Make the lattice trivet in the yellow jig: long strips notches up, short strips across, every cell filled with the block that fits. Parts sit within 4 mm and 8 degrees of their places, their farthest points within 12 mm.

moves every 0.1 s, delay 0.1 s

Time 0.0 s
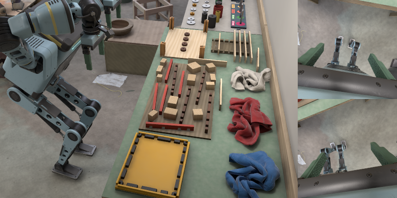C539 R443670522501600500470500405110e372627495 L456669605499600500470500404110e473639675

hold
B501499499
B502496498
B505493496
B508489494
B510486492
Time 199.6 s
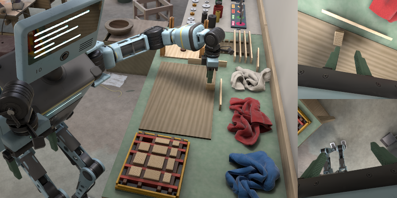C539 R419670392501600500439500421110e343626391 L568718554500600500493500400037e504682593

L508517511
L503510503
hold
hold
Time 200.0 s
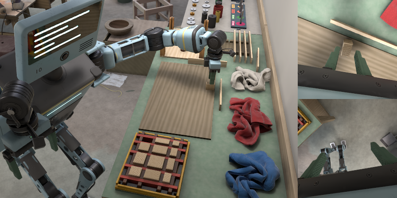C539 R419670392501600500439500421110e343626391 L571724559500600500494500400037e504684593

hold
L500507501
L499514502
L499514502e498500504
L500509501500500500463
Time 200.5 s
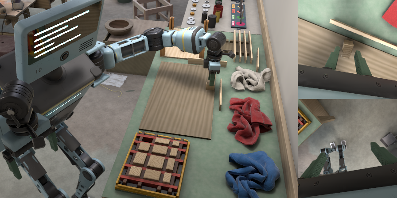C539 R419671392501600500439500421110e343626391 L570727559500600501494501400037e503685594

L500504500
L500503499
hold
L500500500
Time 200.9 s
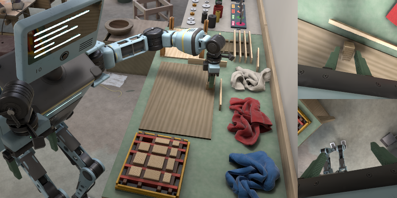C539 R419671392501600500439500421110e343626391 L570729559500600501494501400037e503685595

hold
hold
hold
hold
L500495500
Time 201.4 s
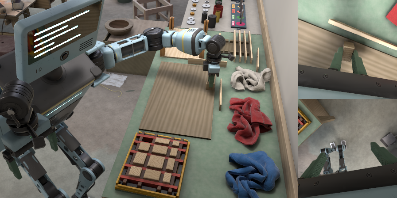C539 R419671392501600500439500421110e343626391 L570729559500600501494501400023e503685595

L500488500
L500478500
L498470498
L490467488500501500500
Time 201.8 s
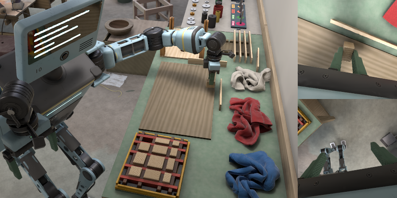C539 R419670392501600500439500421110e343626391 L570724559500600500494500400023e503684594

L480469476500502500500
L472478466500502500500
Re500501500 L468488461500502501500e500495499
L467495460500503501500
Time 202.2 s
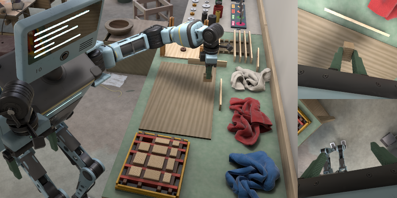C539 R419670392501600500439500421110e343626391 L563712550501600500492500400023e504681593

L467497459500503501500
L466500458500502501500
L466501458500502500500
L467501458499503500500
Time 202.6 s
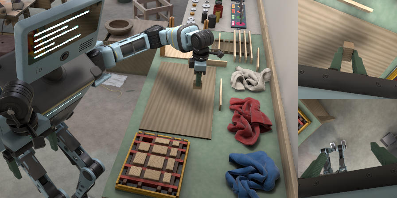C539 R419670392501600500439500421110e343626391 L549710532500600501489501401023e505680591

L467500459499503501500e508495483
L467500459500503501500e509492480
L466500458
L466500458500502500500
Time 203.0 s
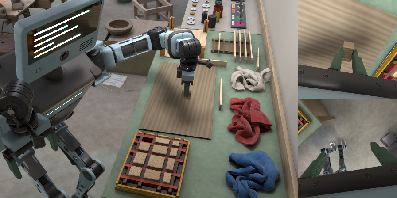C539 R419670392501600500439500421110e343626391 L534711515500600500484501401023e509678584

L467499459499503500500
L467500459499503501500
L467501459500502501500e509491465
L466501458500503500500e508490462
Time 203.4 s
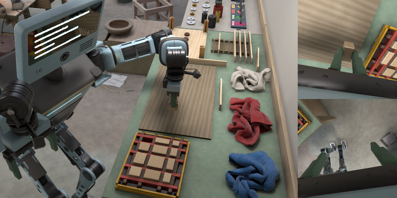C539 R419670392501600500439500421110e343627391 L520710497500600500481500402023e514676571

L467500458
L467502459500502500500
L467505459500503501500
L470509462
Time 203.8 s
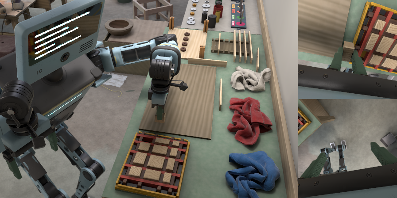C539 R419670392501600500439500421110e343627391 L503711477500600501477501403023e517673548

L474513468499502500500
L484517481
L494517492
L500510499
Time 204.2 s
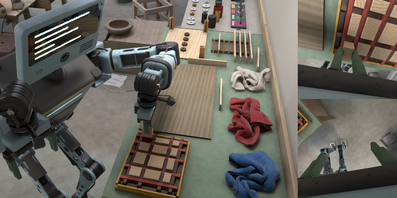C539 R419671392501600500439500421110e343627391 L494716466500600500475500403023e517674538

L500504500
hold
hold
L501501501
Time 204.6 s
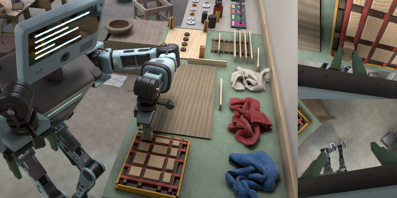C539 R419670392501600500439500421110e343627391 L494719465500600500475500403023e517676538

L501503501
L500505500e500500501
L500507500e500500501
L500511500e500502500
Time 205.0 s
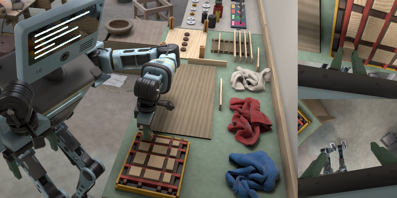C539 R419670392501600500439500421110e343627391 L494721466500600500475500403023e517676538

L500514500
L500515500
L501517500
L501516500
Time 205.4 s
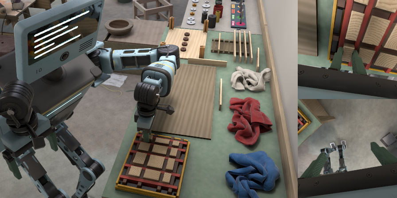C539 R419671392501600500439500421110e343627391 L494726465500600500475500403023e517678539

L501513500
L500507500
L500502500
L500501500
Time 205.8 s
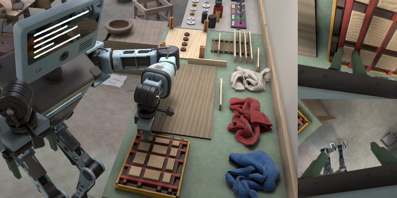C539 R419671392501600500439500421110e343627391 L494727466500600500475500403023e517679538

hold
hold
L500501500500500500510
L500501500500500500505
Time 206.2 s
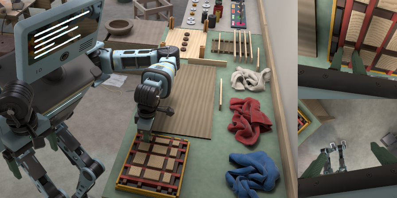C539 R419670392501600500439500421110e343627391 L494727466500600500475500403023e517679539

hold
hold
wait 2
L500496500
L500490500
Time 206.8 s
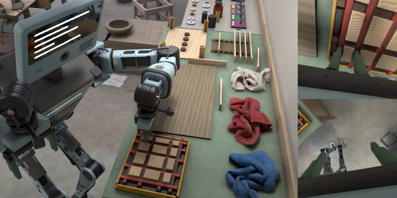C539 R419670392501600500439500421110e343627391 L494727466500600501475501403028e517679539

L500480499
L499471501
L495465506
L491461512500500500532e497479507
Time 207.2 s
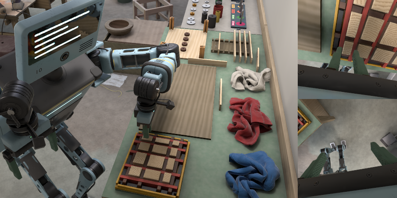C539 R419671392501600500439500421110e343627391 L494717466500600500475500403028e517675538

L485463520e497479513
L482469525e497482517
L484478522
L488484516
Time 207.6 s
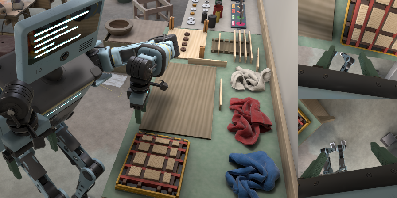C539 R419671392501600500439500421110e343627390 L488703475500600500475500403060e516667543

L494493508
L498498503
hold
hold
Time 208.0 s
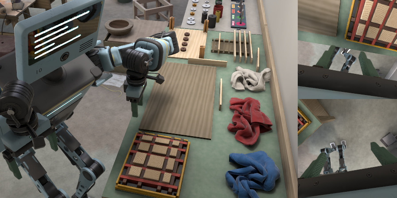C539 R419670392501600500439500421110e343627391 L485700478500600500475500403060e515665546

hold
hold
hold
hold
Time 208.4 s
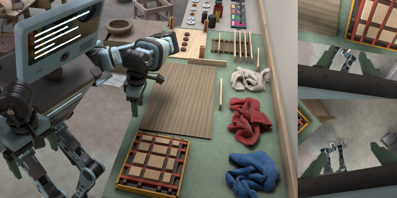C539 R419670392501600500439500421110e343627391 L485700478500600500475500403060e515665546

hold
hold
hold
hold
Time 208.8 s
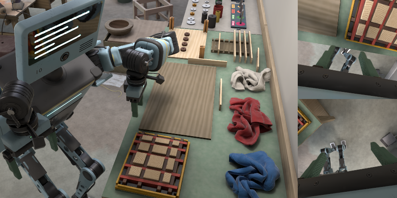C539 R419670392501600500439500421110e343627391 L485700478500600500475500403060e515665546

done
